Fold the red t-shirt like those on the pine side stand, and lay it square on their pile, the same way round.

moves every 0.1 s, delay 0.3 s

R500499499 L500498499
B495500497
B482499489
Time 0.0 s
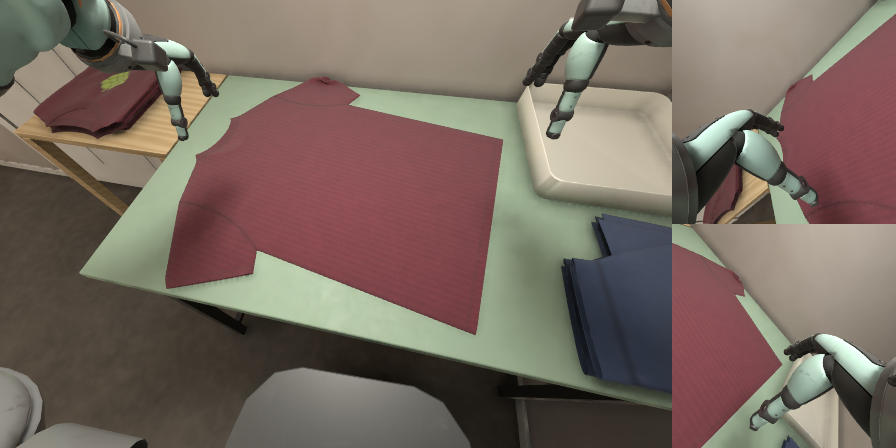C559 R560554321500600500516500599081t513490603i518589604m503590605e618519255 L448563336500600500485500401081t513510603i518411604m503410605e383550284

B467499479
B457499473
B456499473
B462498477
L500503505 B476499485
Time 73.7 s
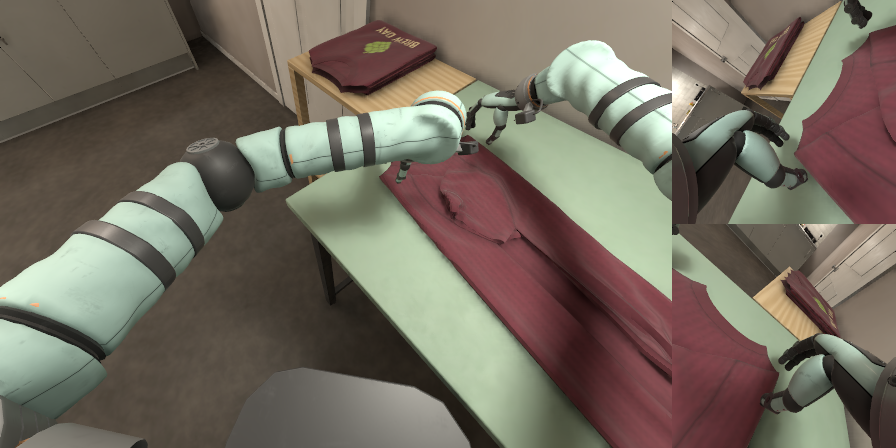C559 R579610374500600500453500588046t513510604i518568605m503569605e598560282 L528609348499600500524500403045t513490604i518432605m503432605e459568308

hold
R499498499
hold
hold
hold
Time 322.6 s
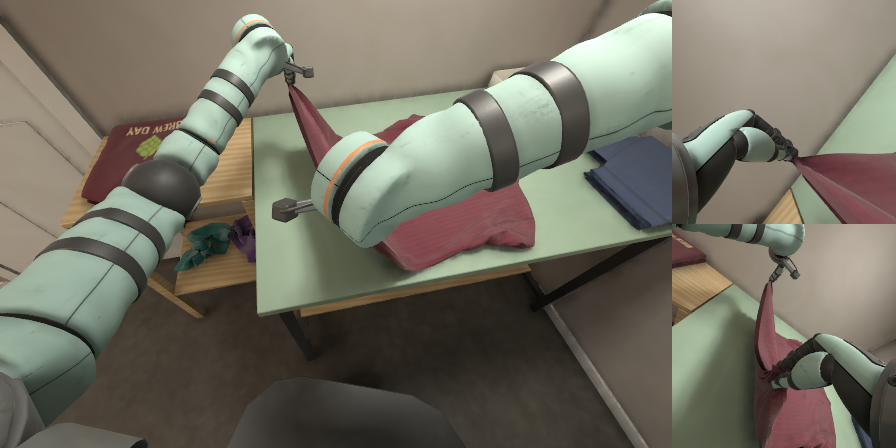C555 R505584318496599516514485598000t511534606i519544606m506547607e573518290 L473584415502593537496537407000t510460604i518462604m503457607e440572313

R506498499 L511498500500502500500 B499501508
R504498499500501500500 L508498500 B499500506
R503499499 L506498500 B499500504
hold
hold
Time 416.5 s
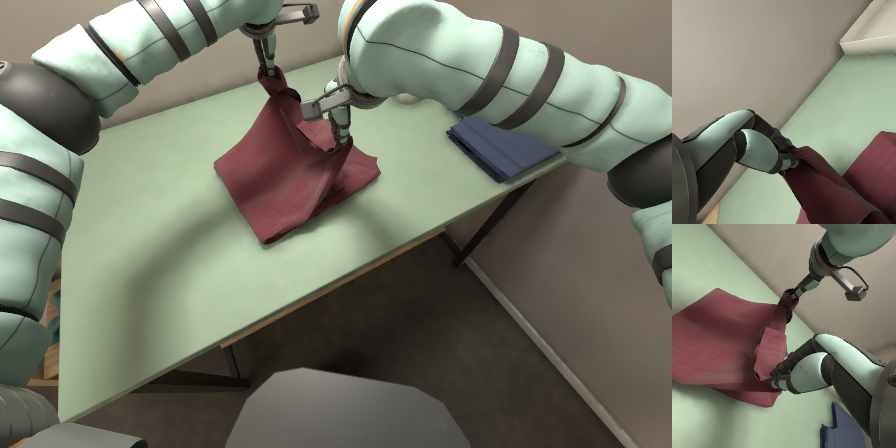C559 R500577336500600500468500595000t511534605i518541605m503542605e577551292 L465577388497600508538508408000t511471606i518458605m504458607e422545310

R509511505 L510510504
R509512506 L510511504
R509513506 L510513504
R510514506 L511514504
R510515506 L511515504501500500500
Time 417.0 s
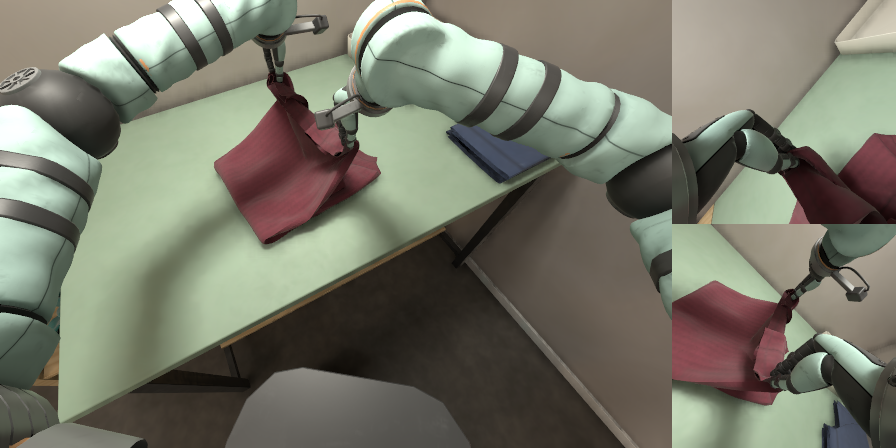C559 R503582339500600500468500595000t511534605i518541605m503542605e579555291 L468582390497600507538508408000t511471606i518458605m504458607e426547310

R509516507 L511516504
R509517506 L510516504
R509517505 L509516504
R508516505 L509516503
R507516505 L508516502
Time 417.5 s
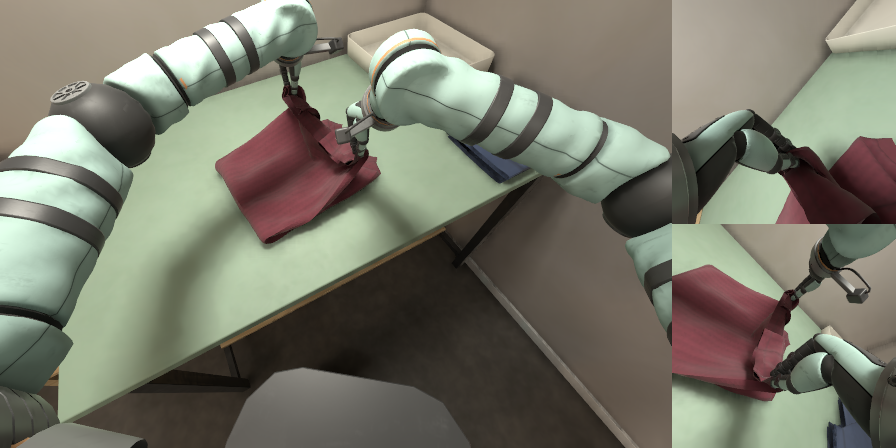C559 R508591343500600500468500595000t511534605i518541605m503542605e582561289 L474591394496600508539509408000t511471605i518458605m504458607e434552312

R507516505 L508515502
R506514504 L507514502
R505513503 L506513501
R504512502 L505511500
R504509501 L504509500
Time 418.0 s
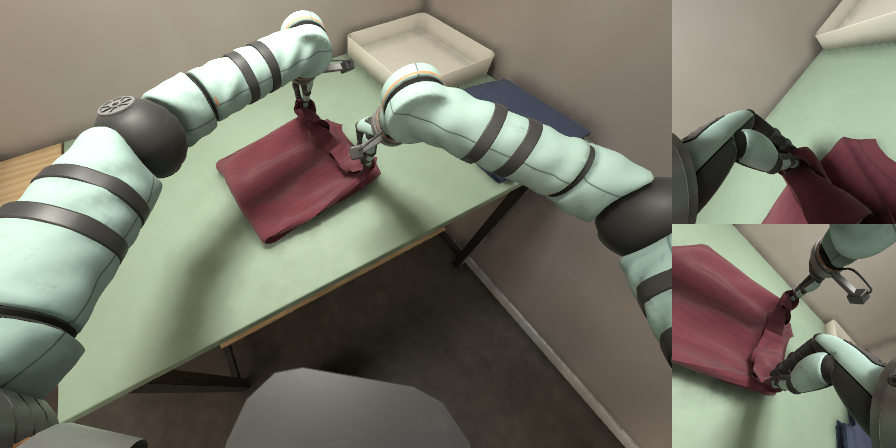C559 R513601347500600500468500595000t511534605i518541605m503542605e584567287 L479601396497600508538509408000t511471605i518458605m504458607e441557312

R502504500 L502504499
hold
hold
hold
hold
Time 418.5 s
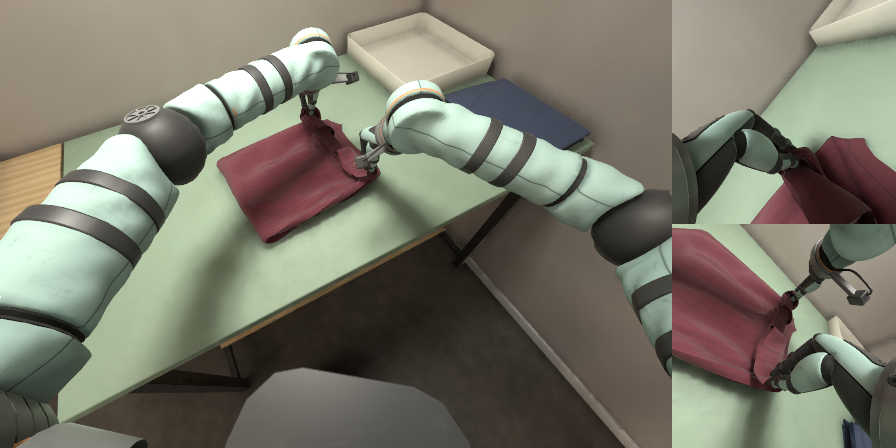C559 R514607348500600500468500595000t511534605i518541605m503542605e585571286 L481607397496600508538509408000t511471605i518458605m504458607e446559311

hold
L499498497
hold
hold
hold
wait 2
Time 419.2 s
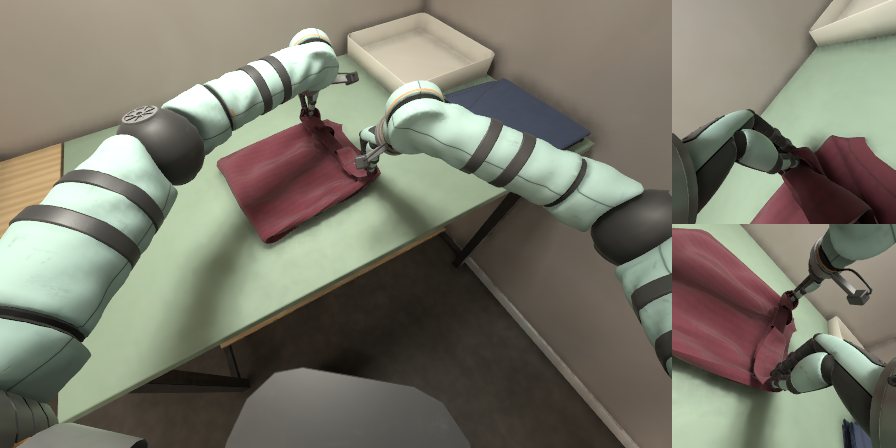C559 R514607348500600500468500595000t511534605i518541605m503542605e585571286 L481607397497600508538509408000t511471605i518458605m504458607e446560311

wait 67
R499498498 L498498497 B501499500
R497498497 L497498496 B502498500
R496499497 L496498496 B503497499
R496499496 L495498495 B504497499
R495498495 L494499494 B505496499
R493498494 L492499493 B505495499
R492498494 L491498492 B506494498
R491498493 L490497492500499500500 B507493498
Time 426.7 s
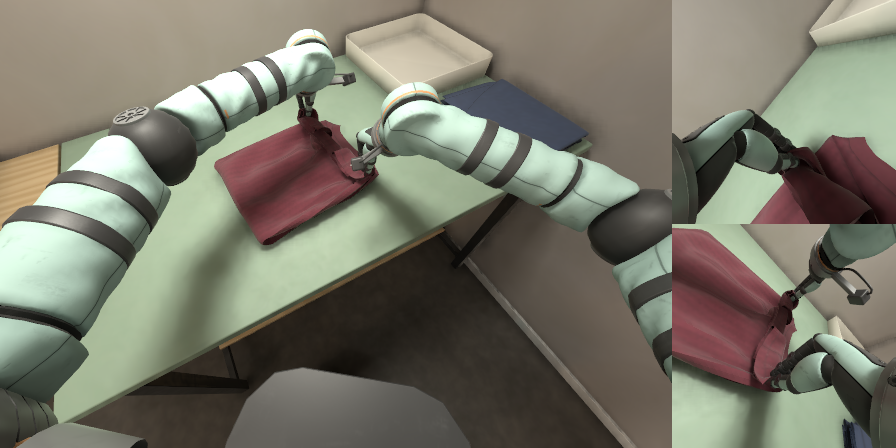C559 R513607347500600500468500595000t511534605i518541605m503542605e584571286 L479607396497600508538509408000t511471605i518458605m504458607e442560312

R490498492500499500500 L490498492e489498499 B508493498
R490499492 L489499491 B509492498
R489499491 L487498490 B509491498
R488498491 L487498490 B510491498
R487498490 L487498489 B511491498
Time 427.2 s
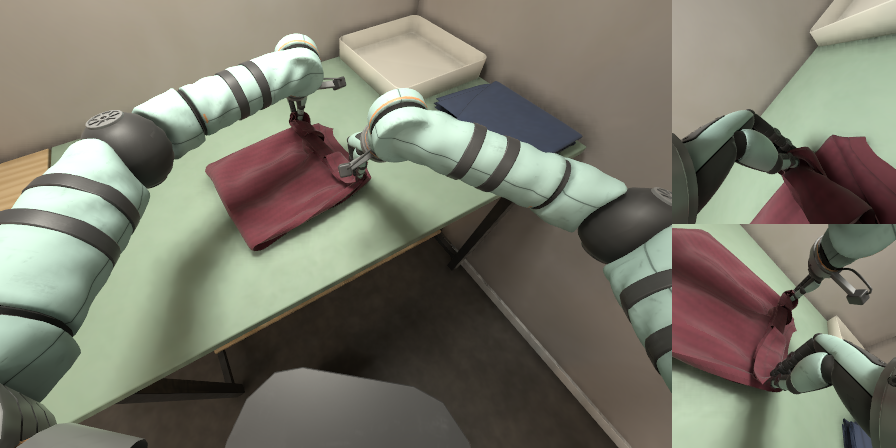C559 R508607344500600500468500595000t511534605i518541605m503542605e581571287 L474607393497600508539509408000t511471605i518458605m504458607e434560311

R486498490500499500500 L486499489499499500500 B511490498
R486498490 L485499489 B511490498
R487498489 L485497488 B511490498
R486499488 L485498488500499500500 B512489497
R485499488500499500500 L485498488 B512489497
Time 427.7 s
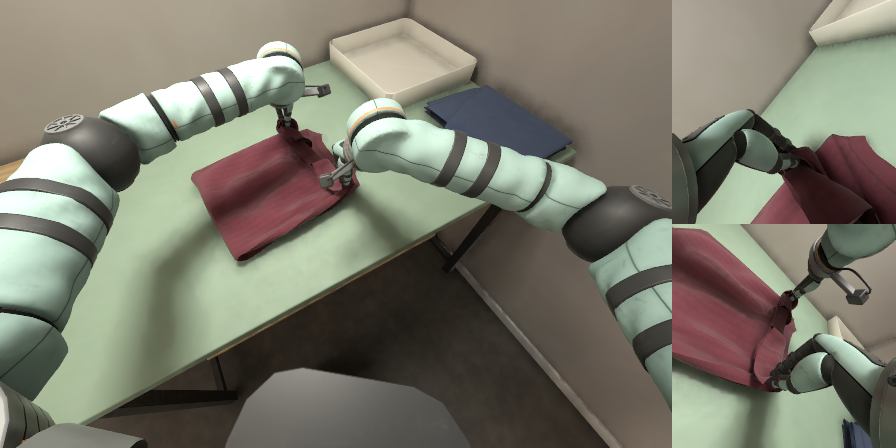C559 R501607339500600500467500594000t511534605i518541605m503542605e577572288 L467607388497600508540509409000t511471605i518458605m504458607e424560309

R486498489 L485498488 B512489497
R486498489 L484498488 B512489497
R485498488 L485498488 B512489498
R485498488 L485499488500499500500 B512489498
R486499489500499500500 L485498488 B512489497
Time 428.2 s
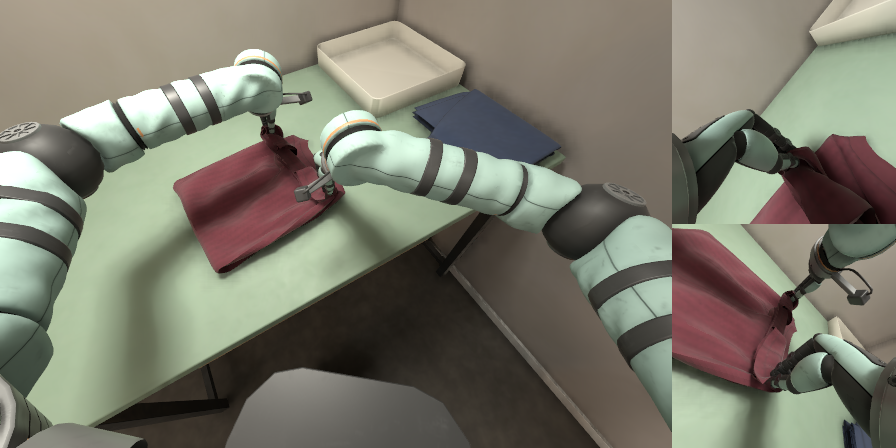C559 R492607334500600500466500594000t511534605i518541605m503542605e572572289 L458607382497600508541509409000t511471605i518458605m504458607e413560306

R487499489 L486498488 B512489497
R487498489 L486498488e488495494 B511490498
R487498489 L487498489 B511490498
R488498489 L487498489500499500500 B510490498
R489498490500499500500 L488497490 B510491498
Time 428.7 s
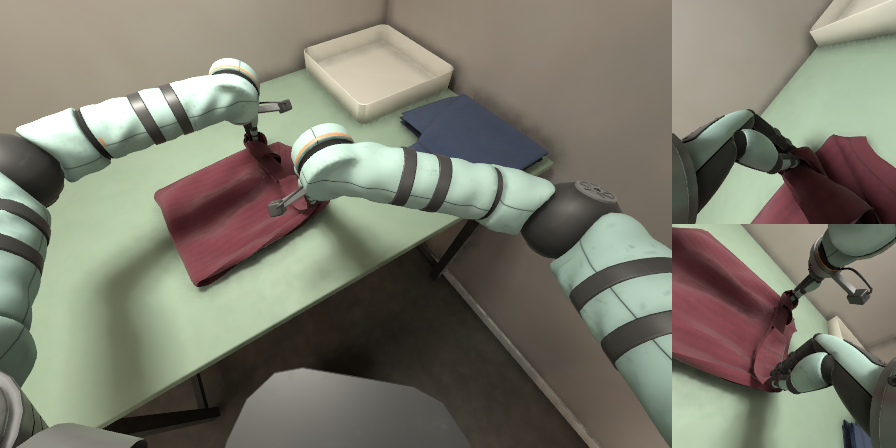C559 R484607328500600500465500594000t511534605i518541605m503542605e565572290 L449607376497600508541509409000t511471605i518458605m504458607e404559301

R490498491 L489498490 B509492498
R490499492 L489498491 B509492498
R491499492 L490498491 B508492498
R492498492 L492498492 B507493498
R493498493 L493498493500499500500 B506494498
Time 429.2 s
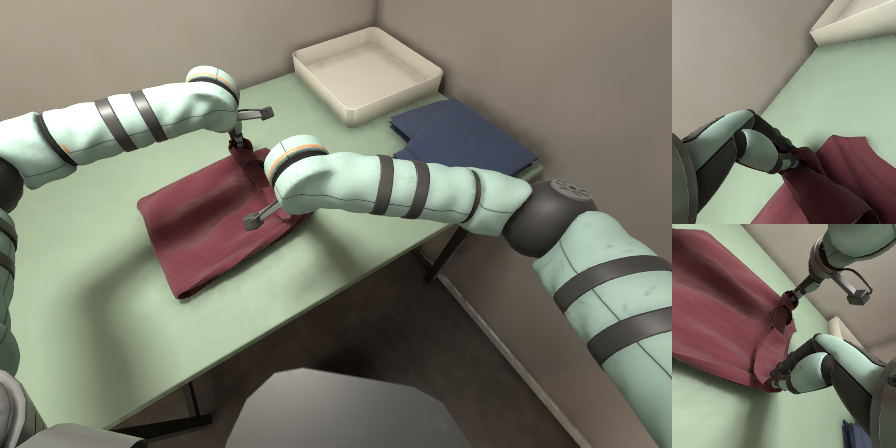C559 R477607323500600500464500593000t511534605i518541605m503542605e559572291 L442607370497600508542509410000t511471605i518458605m504458607e396556296

R494498494 L493498494 B506495499
R495498495 L494498495 B505496499
R496498496 L496498496 B504497499
R497498496 L497498496 B503497499
R498498496 L498498496
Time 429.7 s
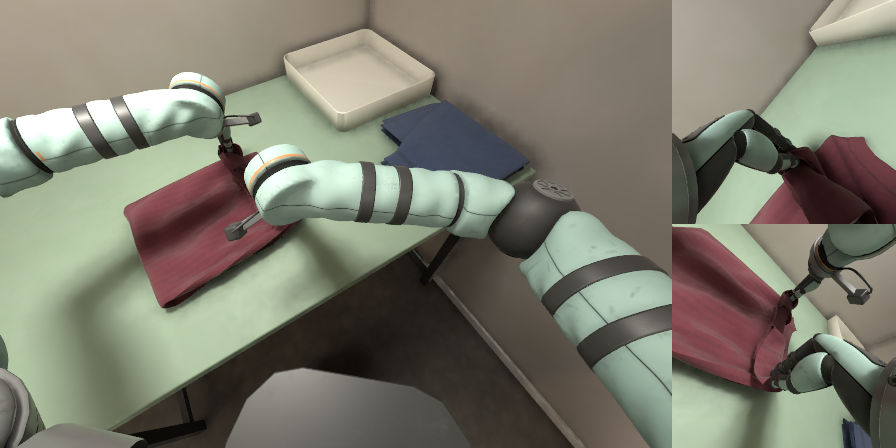C559 R472607320500600500464500593000t511534605i518541605m503542605e555572291 L436607367497600508543509410000t511471605i518458605m504458607e392554293

R500498497500499501500 B501499500
hold
hold
hold
hold
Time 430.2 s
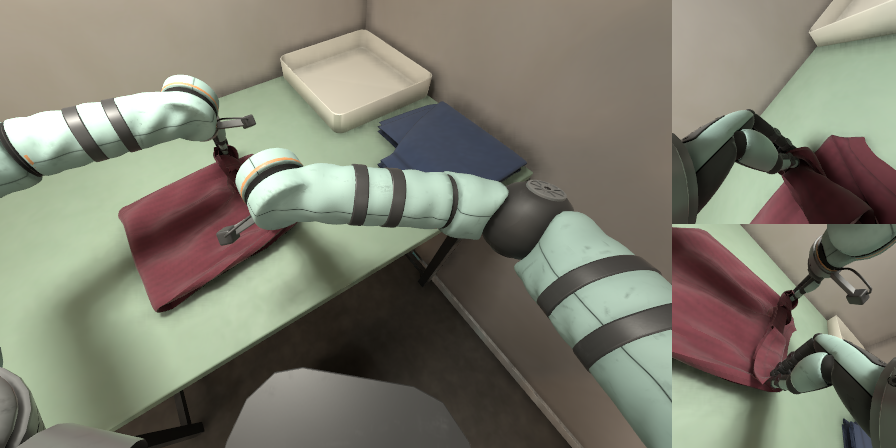C559 R471607318500600500463500593000t511534605i518541605m503542605e554572291 L435607365497600508543509410000t511471605i518458605m504458607e390554291

R501498499499500503500 L501498499499500503500
R502498499498500506500 L502498499497500506500
R503499499497500507500 L503498499497499507500
R503500500497500508500 L503498500497499508500
R502499500497500510500 L502499500496499509500
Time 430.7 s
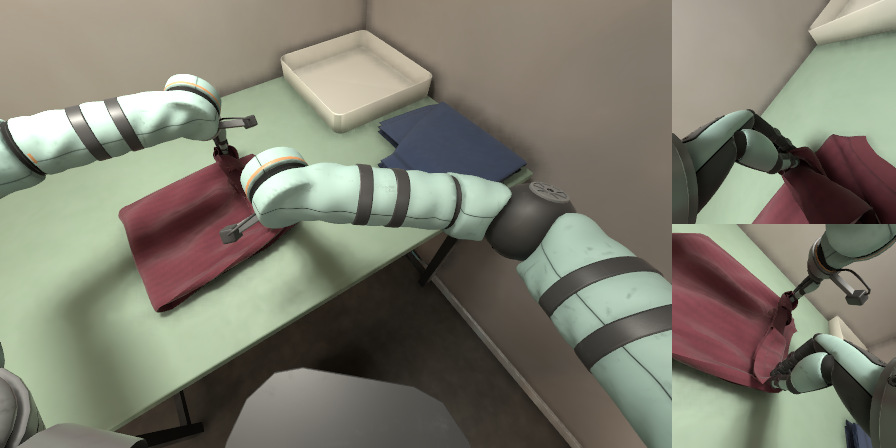C559 R471607318496600498463500593000t511534605i518541605m503542605e555573291 L435607366494600507543509410000t511471605i518458605m504458607e391554292

R502499499496500511500 L502499499495499510500
R503499499496500511500 L502498499495499511500
R503499499496500511500 L503498500495499511500
R503500500495500512500 L503499500494499512500
R502500500495500513500 L503499500494499512500
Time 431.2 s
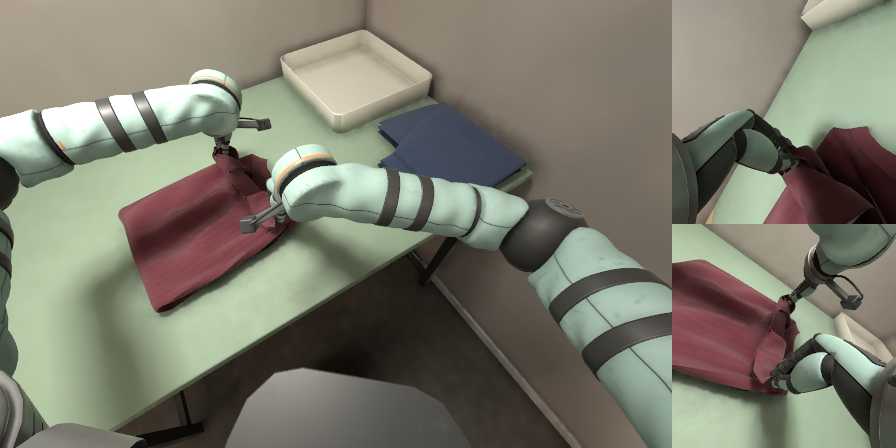C559 R471607318479597492463500593000t511534605i518541605m503542605e561578289 L435607365477597498543509410000t511471605i518458605m504458607e397555297

R502500500495500513500 L503500499495498513500
R502500499495500513500 L502499499495498513500
R503500499495500513500 L502499500494499512500
R503500499495500513500 L502499500494499513500
R502500500495500513500 L503500499494499513500
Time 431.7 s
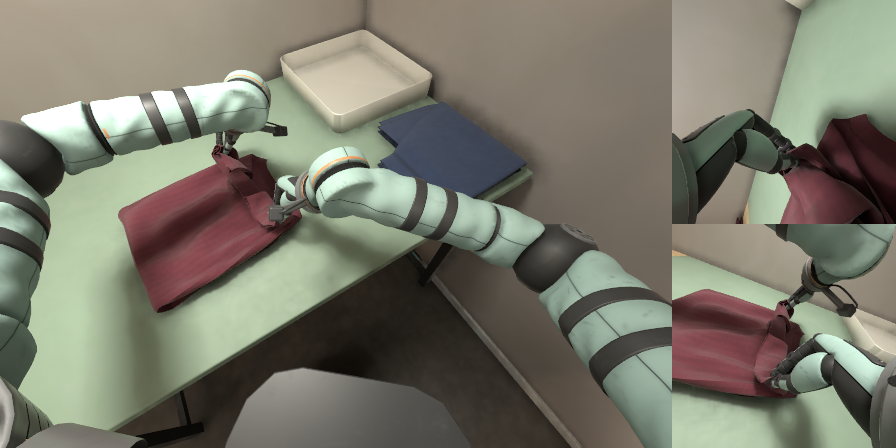C559 R471607319457588483463500593000t511534605i518541605m503542605e568586284 L435607366455588487543509410000t511471605i518458605m504458607e406555303

R502500500495500513500 L503500499494499512500
R502500499495500512500 L502499500495499512500
R502500499496500511500 L502499499495499511500
R502501499496501511500 L502500499495499511500
R502501499496500511500 L501500499496499510500
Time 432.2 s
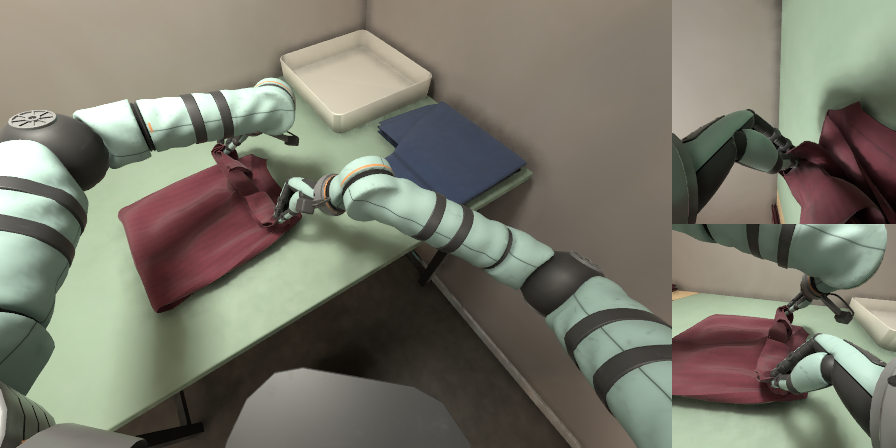C559 R471608319437573475463500593000t511534605i518541605m503542605e573594278 L435608366436573476543508410000t511471605i518459605m504458607e417557308

R501500499496500510500 L501499499496499509500
R501499499496500509500t506534481 L502499498496499509500
R501500499497500508500 L501499498497500508500
R501500499498500506500 L501499498497500506500
R500499498499500504500
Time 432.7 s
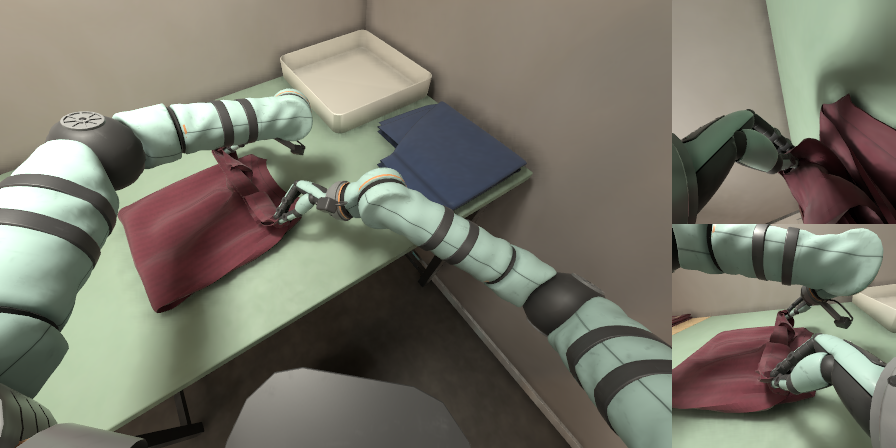C559 R471608319424557470463500593000t511534605i518541605m503542605e575600273 L435608366424557469543509410000t511471605i518459605m504458607e426560310

L500498498500500501500
L500498498
R500498499
hold
hold
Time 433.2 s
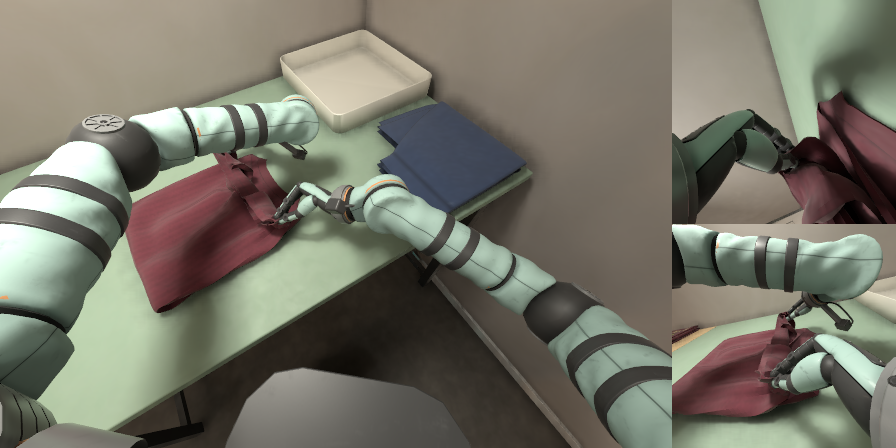C559 R471608319419550468463500593000t511534605i518540605m503542605e576602271 L436608366420550467543509410000t511471605i518459605m504458607e430561310

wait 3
R504499500499500502500 L503498501499500502500
R507499502498500504500 L505498504498499503500
R510498504497500506500 L507498506498499504500
R511498505497500506500 L508498507498500505500
R510498504498500506500 L508498506498500505500
R508498502498500505500 L506497504499500504500
